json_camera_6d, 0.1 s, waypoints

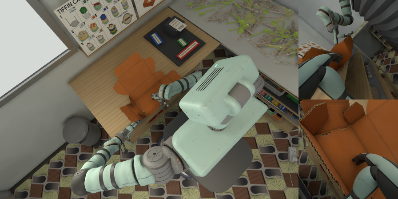R 75 21 1034, 35 50 79, -73 -38 57, 81, tips 13 -30 90, 16 103 95, 1 103 94. L -95 187 1022, 34 -2 94, -50 84 20, 81, tips 13 31 89, 18 -110 90, 4 -109 92. Base. Camera 1764, -9 -35 -93
{"right": {"position": [0.075, 0.021, 1.034], "rotation": [-0.589, 0.774, -0.232, -0.727, -0.382, 0.570], "gripper": 0.081, "thumb": [0.013, -0.030, 0.090], "index": [0.016, 0.103, 0.095], "middle": [0.001, 0.103, 0.094]}, "left": {"position": [-0.095, 0.187, 1.022], "rotation": [0.798, 0.538, -0.271, -0.500, 0.842, 0.200], "gripper": 0.081, "thumb": [0.013, 0.031, 0.089], "index": [0.018, -0.110, 0.090], "middle": [0.004, -0.109, 0.092]}, "base": [0.000, 0.000, 0.000]}

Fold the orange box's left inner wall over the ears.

{"right": {"position": [0.078, 0.025, 1.042], "rotation": [-0.582, 0.779, -0.233, -0.710, -0.347, 0.613], "gripper": 0.081, "thumb": [0.013, -0.026, 0.092], "index": [0.017, 0.098, 0.098], "middle": [0.003, 0.105, 0.094]}, "left": {"position": [-0.096, 0.186, 1.022], "rotation": [0.804, 0.531, -0.266, -0.495, 0.847, 0.193], "gripper": 0.081, "thumb": [0.013, 0.032, 0.089], "index": [0.018, -0.111, 0.089], "middle": [0.004, -0.112, 0.090]}, "base": [0.000, 0.000, 0.000]}
